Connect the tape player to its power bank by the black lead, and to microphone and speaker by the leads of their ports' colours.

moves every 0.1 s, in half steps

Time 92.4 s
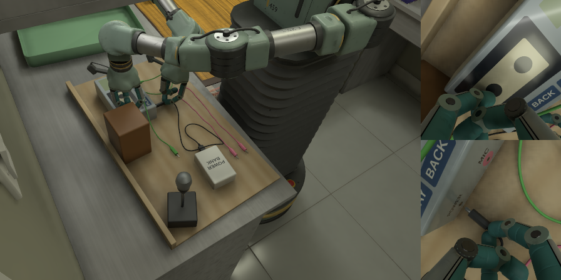C552 R483691437473594478572535560012t500529603i506501643m493501643e462606501 L456681419500600500468500595023t500472601i495494640m493478640e523611399

hold
Lt500500501
R502498499
hold
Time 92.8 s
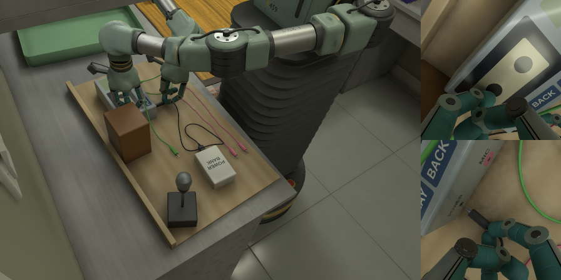C552 R483691437473594478572535560012t500529603i506501643m493501643e462606501 L456681419500600500468500595023t500472602i494495640m493479640e523611399

hold
R499498496500498500500
R493498494 Lt500500499
R493498492
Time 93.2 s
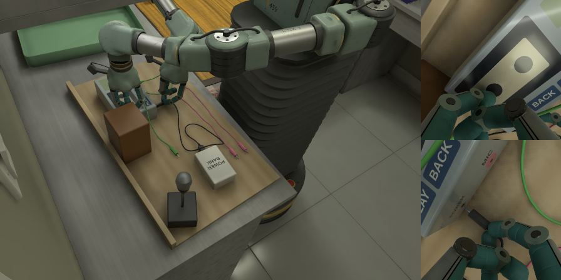C552 R483691436473594478571535561012t500529603i506501643m494501643e462606501 L456681419500600500468500595023t500472602i494495640m493479640e523611399

R493498492
R493498492
R493496494
R496496495e499492498
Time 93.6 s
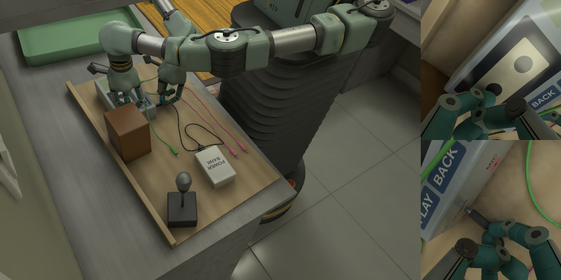C552 R481691435474594478571534561012t500529603i506502643m494502643e462606501 L456681419500600500468500595023t500472601i494495640m494478640e523611399

Re499492498 Lt500500501
hold
hold
hold
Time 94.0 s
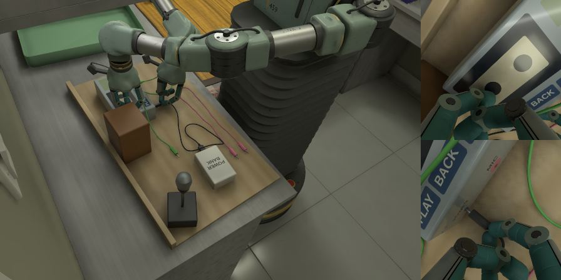C552 R481691435473594478571535561012t500529603i506502643m494502643e462605501 L456681419500600500468500595023t500472602i494495640m494478639e523611399

Lt500500499
R501498497 L504500500
R497498493 L505504502
R490496487 L507508501
R487494484 L510508503
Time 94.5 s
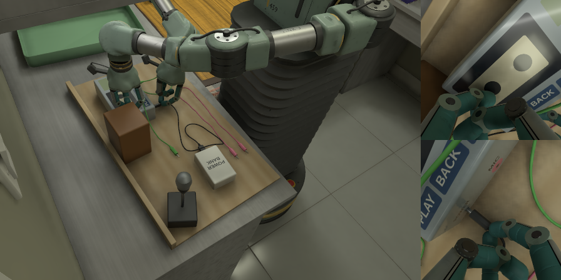C552 R480691434474594478571534561012t500529603i506503643m494503643e462605500 L456681419500600500468500595023t500472601i495495640m495478639e523611399

R483494483 L510508504t500500501
R483492483 L511508506
R481492484 L511508506m498500501
R480492482 L513508506
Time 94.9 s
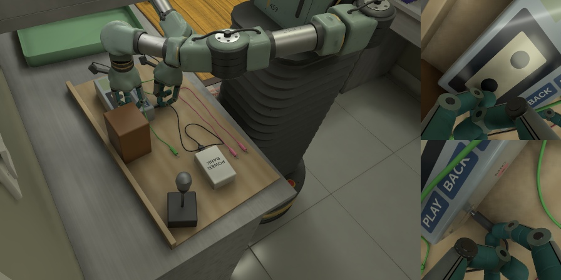C552 R479691433474594478572534561015t500529603i506507644m493506644e462604500 L456681419499600500468500595023t500472602i495495639m495478639e523611398

R480492482 L513508506
R479492480 L514508507t500500499m497500502
R477490481
R477490479 L511508506
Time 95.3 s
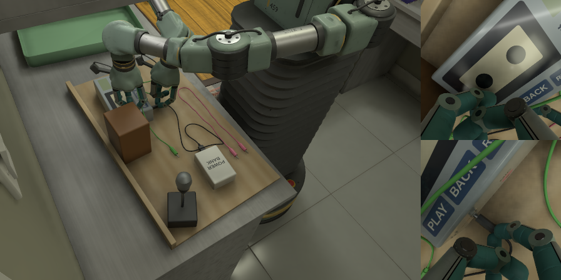C552 R476690431474594479572533561019t500529603i507510645m493510645e462604500 L457681420499600500468500595022t500472601i495495639m496478639e524611397

R478490478m512490492 L511508506e501518502
R479492480t500500499i489488491 L511508506e504516499
R485494484i489488491m513489491
R500500500i489490492m513491491 L502508499
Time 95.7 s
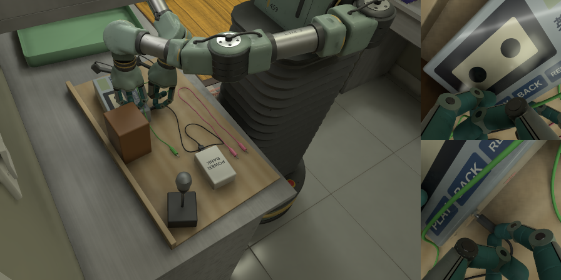C552 R475690430474594479572533561019t500529602i507510644m493509645e463604499 L458681420499600500468500595022t500472601i495495639m496478639e524612396

R513500510 L499506496t500500501
R522504517 L493498492
R528506521 L490492491
R527506519 L492490490m499499502
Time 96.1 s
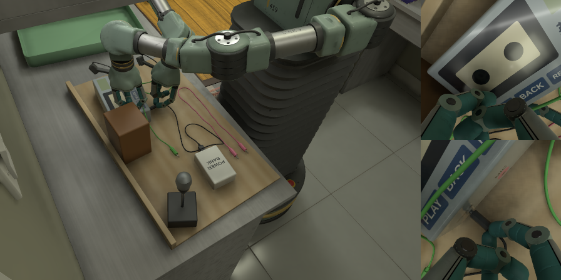C552 R477691432473594478571535561012t500529602i507501643m494501643e462605500 L457681419500600500468500595023t500472602i494495640m492479640e523612398

R525504518 Lt500500499m500499501
hold
R511498506
hold
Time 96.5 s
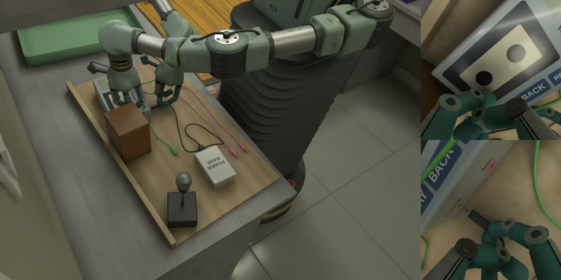C552 R479691434473594478571535561012t500529602i507501643m494501643e462605500 L456680419500600500468500595024t500472601i494494640m492478641e523611398

Lt500500501
hold
hold
L502466499
L502440499500504500500
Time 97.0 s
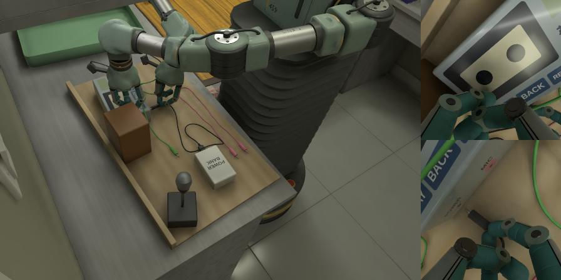C552 R479691434473594478571535561012t500529602i507501643m494501643e462605500 L456679419500600500468500595024t500472602i494494640m492478641e523611398

L499430496499524503500t500500499
L499440496497550503500
L499458496495570504500
L497472497495582504500
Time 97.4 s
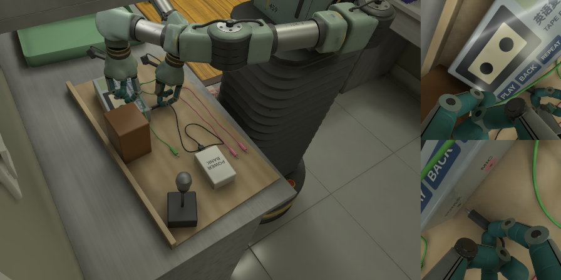C552 R480691434473594478571535561012t500529602i507501643m494501643e462605500 L455670419499600499488501599024t500472601i494494640m492478641e523604397

L494482496493586505500
L494490496493586503500t500500501
L492498497493588503500
L492504497493588503500
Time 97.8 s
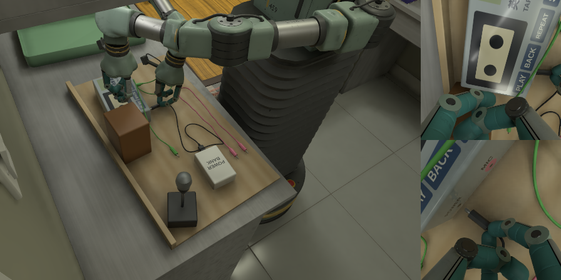C552 R480691434473594478571535561012t500529602i507501643m494501643e462605500 L453669418495600496539505592024t500472602i494494640m492478641e523601397

L494512496490588502500
L496518495490584502500
L499532496492570501500t500500499
L499544498494552500500
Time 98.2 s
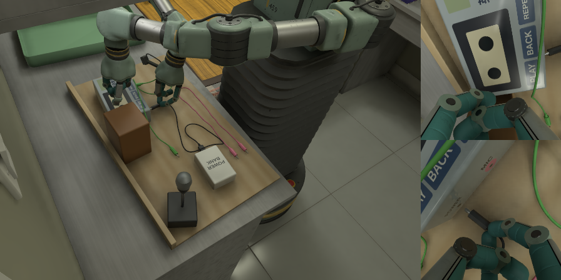C552 R480691434473594478571535561012t500529602i507501643m494501643e462605500 L452672417493600494574509567024t500472602i494494640m492478641e523602398

L500538500496532501500
L502522499
hold
Lt500500501
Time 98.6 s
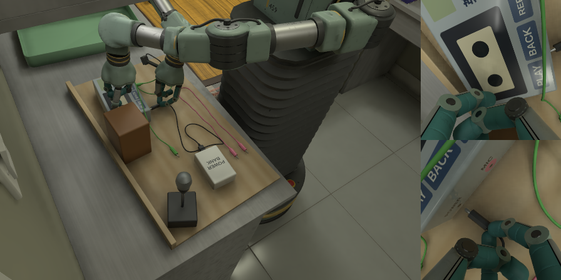C552 R479691434473594478571535561012t500529602i507501643m494501643e462605500 L451677417492599494580511559024t500472601i494494640m492478641e523605399

hold
hold
Li519498507m496515504
hold
Lt500500499m497513504
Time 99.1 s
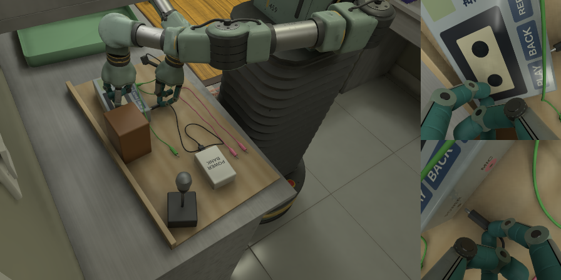C552 R479691434473594478571535561012t500529602i507501643m494501643e462605500 L451677417491599494580511559020t500472602i509494645m488490645e523605399

Lm498504503
Lm499501502
hold
hold
Lt500500501
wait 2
